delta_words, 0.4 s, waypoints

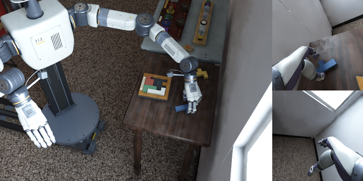R -340 875 500, 0 100 0, 61 0 -79, 96, tips 15 -12 123, 21 106 124, 4 106 125, -13 107 122, -28 104 102. L 264 1161 812, -1 100 0, -24 0 97, 63, tips 15 -8 124, 24 -86 125, 7 -85 125, -10 -40 66, -21 -39 60. Camera 1209, 0 79 62, 100 0 0

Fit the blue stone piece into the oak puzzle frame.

R right 0 L right 1 down 29 away 1 tipaway 0 open 1t500501500i500500500m500500500r500501499l500500500
